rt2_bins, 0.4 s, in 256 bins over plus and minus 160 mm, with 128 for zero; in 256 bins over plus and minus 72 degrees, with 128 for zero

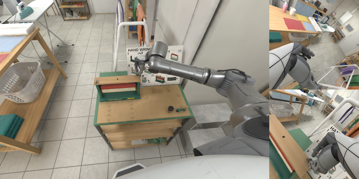R 660 -212 219, -2 13 -99, 98 21 0, 5, tips 16 35 134, 17 66 135, 7 47 78, -11 44 70. L 591 238 644, 61 -69 -39, -58 -72 37, 104, tips 9 10 133, 25 -112 135, 6 -113 135, -11 -113 131. Base. Head -17 52. Camera 128 -22 754, 59 -18 -79, -29 -96 0

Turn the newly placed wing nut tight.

0 127 128 133 107 122 216 236 128 128 128 128 128 128 127 129 128 128 128 128 128 128 128 128 128 128 0 128 128 128 128 128 128 128 128 128 128 128 128 128 128 128 128 128
